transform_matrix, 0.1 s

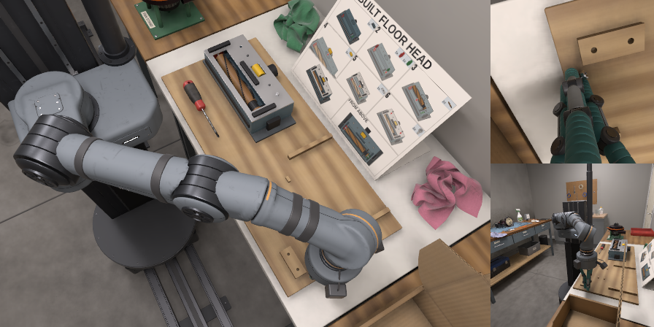R 596 344 30, 0 0 -100, -87 -49 0, 7. Base. Camera 652 127 894, -39 22 -89, 49 87 0
matrix: 0.492 -0.871 -0.003 0.596 -0.871 -0.492 -0.002 0.344 0.000 0.004 -1.000 0.030; gripper: 0.007
base: 0.000 0.000 0.000

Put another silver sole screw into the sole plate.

matrix: 0.514 -0.858 -0.003 0.591 -0.858 -0.514 -0.002 0.345 0.000 0.004 -1.000 0.039
